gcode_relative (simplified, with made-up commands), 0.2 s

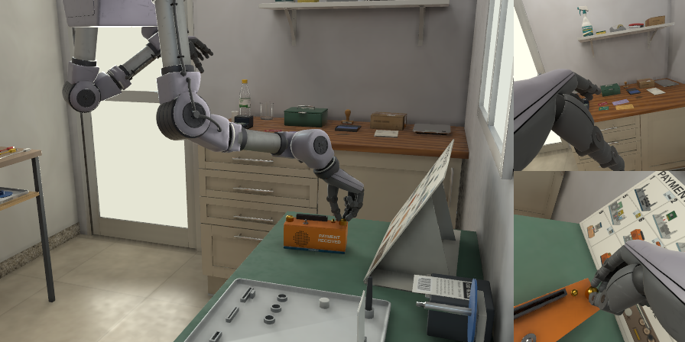R 419 -385 96, 0 0 -100, 97 -23 0, 7, tips 15 35 124, 21 58 125, 5 57 125, -11 40 66, -27 38 60. L 438 332 452, 62 -12 -77, -64 -66 -41, 96, tips 15 13 123, 26 -106 124, 5 -107 125, -16 -106 122, -40 -102 103. Base. Camera -487 -1280 550, 56 79 -26, 81 -58 -1

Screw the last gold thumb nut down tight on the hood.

T1 G91 G1 X0.9 Y0.0 Z-0.6 A0.0 B0.0 C-21.9 S7.9
T1 M100 (middle) 0.0 0.9 0.3
